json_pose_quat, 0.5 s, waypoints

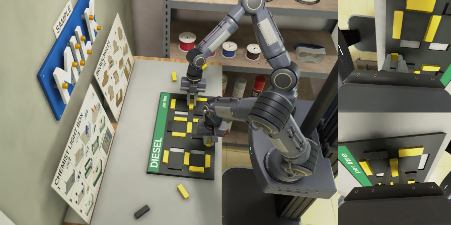R 450 -141 930, 1 27 -96, -100 0 -1, 19. L 364 69 930, 0 0 -100, 100 0 0, 19. Base. Camera 452 813 2008, 7 -63 -77, -99 -11 1
{"right": {"position": [0.450, -0.141, 0.930], "rotation": [0.100, -0.702, 0.699, 0.095], "gripper": 0.019}, "left": {"position": [0.364, 0.069, 0.930], "rotation": [0.001, 0.706, 0.709, 0.000], "gripper": 0.019}, "base": [0.000, 0.000, 0.000]}

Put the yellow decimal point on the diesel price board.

{"right": {"position": [0.449, -0.141, 0.925], "gripper": 0.010}, "left": {"position": [0.363, 0.070, 0.925], "rotation": [0.000, 0.710, 0.705, 0.000], "gripper": 0.010}}
